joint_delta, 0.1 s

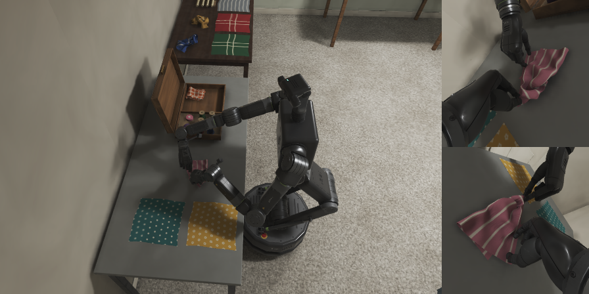R joints 75 -9 -57 10 91 -78 -102, 582 23 816, 8 4 -100, -34 94 1, 23, tips 15 20 125, 15 74 126, 6 43 74, -10 40 66, -21 40 59. L joints 31 26 -27 108 34 -81 8, 499 149 853, 1 0 -100, -89 45 -1, 0, tips 15 -39 125, 17 -52 126, 7 -45 63, -10 -43 56, -22 -42 51. Torso joints 291. Base. Camera 286 1060 2336, 6 -62 -78, -100 -7 -2

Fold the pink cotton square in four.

R493511498525498500512501t500500500i500500500m500500500r500501500l500500499 Lt503468485i505530484m500500501r500500500l501501501 B500500500
